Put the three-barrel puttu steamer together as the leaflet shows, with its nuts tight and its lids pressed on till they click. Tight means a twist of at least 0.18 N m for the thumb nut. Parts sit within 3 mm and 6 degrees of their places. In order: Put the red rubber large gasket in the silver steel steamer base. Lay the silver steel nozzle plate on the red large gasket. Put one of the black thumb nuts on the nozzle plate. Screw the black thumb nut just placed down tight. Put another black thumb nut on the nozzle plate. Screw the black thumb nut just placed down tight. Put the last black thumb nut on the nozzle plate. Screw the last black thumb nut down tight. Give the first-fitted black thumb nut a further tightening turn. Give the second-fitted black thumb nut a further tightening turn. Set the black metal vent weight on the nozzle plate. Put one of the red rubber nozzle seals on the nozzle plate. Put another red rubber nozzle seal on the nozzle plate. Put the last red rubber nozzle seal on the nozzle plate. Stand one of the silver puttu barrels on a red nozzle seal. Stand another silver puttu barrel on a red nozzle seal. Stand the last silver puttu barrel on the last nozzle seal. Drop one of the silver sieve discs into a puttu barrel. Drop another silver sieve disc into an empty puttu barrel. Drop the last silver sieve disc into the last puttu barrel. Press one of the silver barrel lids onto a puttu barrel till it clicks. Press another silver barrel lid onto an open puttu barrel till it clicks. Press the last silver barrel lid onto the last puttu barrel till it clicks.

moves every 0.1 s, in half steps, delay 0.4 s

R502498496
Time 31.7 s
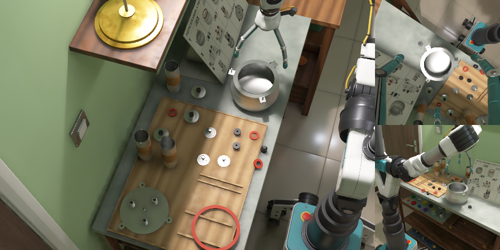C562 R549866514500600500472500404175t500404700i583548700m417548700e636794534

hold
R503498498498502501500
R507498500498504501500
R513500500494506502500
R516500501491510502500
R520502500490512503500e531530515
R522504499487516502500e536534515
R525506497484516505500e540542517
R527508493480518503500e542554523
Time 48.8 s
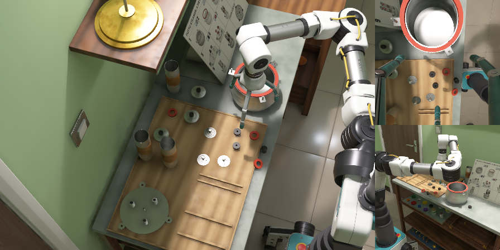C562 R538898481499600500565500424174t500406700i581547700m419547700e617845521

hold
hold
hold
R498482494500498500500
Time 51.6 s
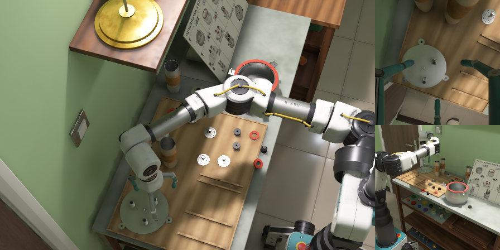C562 R455911397502600500590498457127t500430700i560535700m439535700e524843451

hold
hold
hold
R500516500
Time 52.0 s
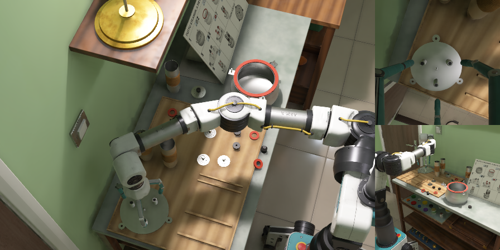C562 R446918395501600500592499461127t500430700i560535700m439535700e522847442

R499534498
R499550498
R499552498501498502500
R502542499
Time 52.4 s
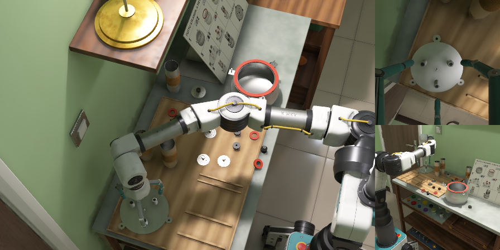C562 R446919395500600500592500461127t500430700i560535700m439535700e522847442

R502526499t500503500i498499500m502499500
R503514498t500508500i493496500m507496500
Rt500512500i490494500m510494500
Rt500512500i490494500m510494500
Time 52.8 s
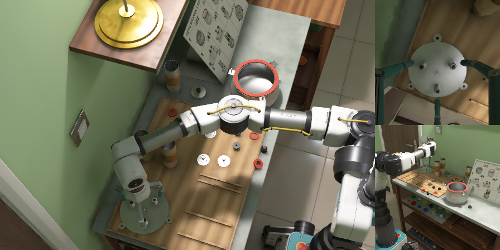C562 R445926396500600500592500461127t500430700i560535700m439535700e522851442

R502500499t500502500i497499500m503498500
Rt500508500i489494500m511494500
Rt500517499i478487499m522488499
Rt500523498i472484497m528484497
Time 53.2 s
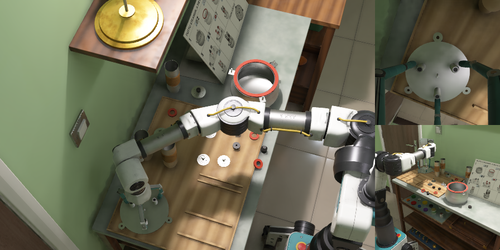C562 R445930396500600500592501462112t500438700i554531700m445532699e522853442

hold
Rt500520499
hold
R503490498
R503474498500502500500
R518450494500506500500
R544422485500510500500
R585416474500516500500
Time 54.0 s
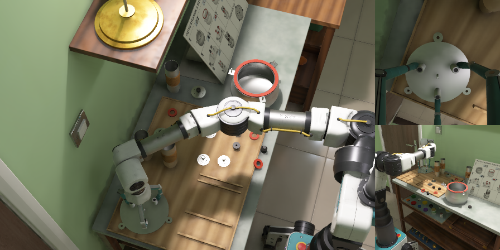C562 R445930396500600500592500462104t500442699i551529700m449530699e522853442

R627430463500520500500
R659456472500522500500
R671470493500524500500
R669474529499524498500
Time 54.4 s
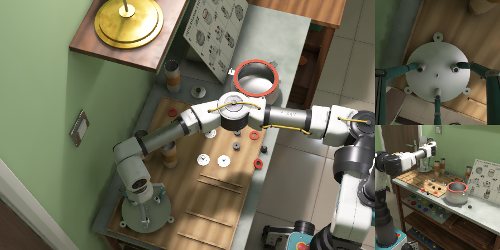C562 R449923394500600500591501459104t500443699i551529700m449530699e523850444

R657470571500524497500
R637464605499524496500
R618460629499524496500
R603458643499524496500
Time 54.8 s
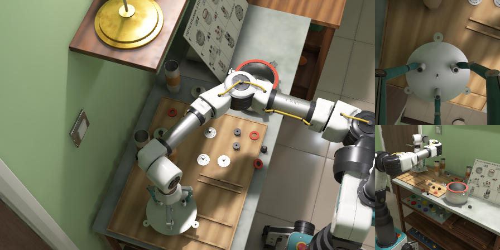C562 R474915391498600501585502447104t500443699i551529700m449530699e527845460

R593458650500522497500e621484630
R589456653500522497500
R587456655500524497500
R587456655500524497500
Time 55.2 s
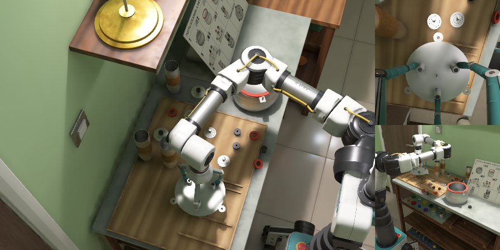C562 R496910408498600500577501436104t500443699i551529700m449530699e540843482

R587458655502524499500
R586456653502522499500
R587456652502522499500
R586456650500524497500
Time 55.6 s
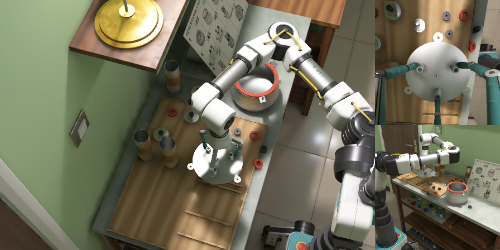C562 R511904434499600500568500426104t500443699i551529700m449530699e561841502

R586456650502524499500
R587456652502524499500
R587454652502524499500
R587456652502524499500
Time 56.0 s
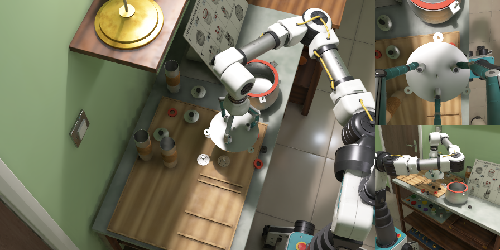C562 R526897460499600500558500418104t500443699i551529700m449530699e588841516

R585456651502522499500
R586460653502522499500
R586464653502522499500
R586482650502524499500e591520485
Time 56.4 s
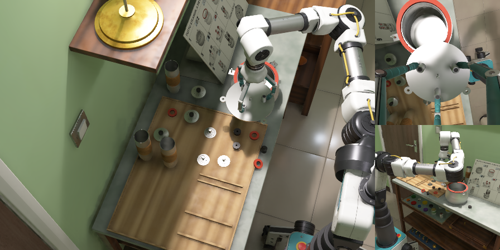C562 R540891485499600500545500411104t500443699i551529700m449530699e615844521

R582506641502522499500e583522484
R567532614502520499500e568522484
R546548575502516499500e552518486
R526546538e534514492
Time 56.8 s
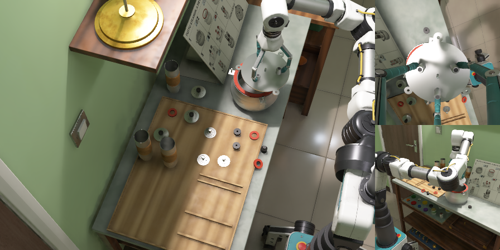C562 R554885511499600499534500406104t500443699i551529700m449530699e635846519

R510534513504506499500
R502518503
R500506497503502500500
hold
